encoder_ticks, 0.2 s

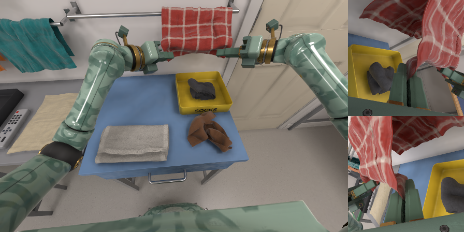R joints 50 52 -28 103 112 -55 28, 602 -208 1026, 55 77 -32, 44 -59 -67, 2. L joints 53 11 -32 104 66 -70 58, 606 -28 1022, 56 -76 -33, -43 -61 67, 2. Torso joints 258. Base. Head -5 55. Camera 172 -6 1282, 57 -5 -82, -9 -100 0
2620,2639,1735,3221,3317,1418,2368,2,2649,2176,1682,3228,2795,1247,2713,2,258,0,0,2048,1991,2675

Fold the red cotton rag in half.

2622,2687,1729,3283,3322,1444,2512,0,2641,2173,1702,3291,2808,1190,2868,0,258,0,0,2048,1991,2675
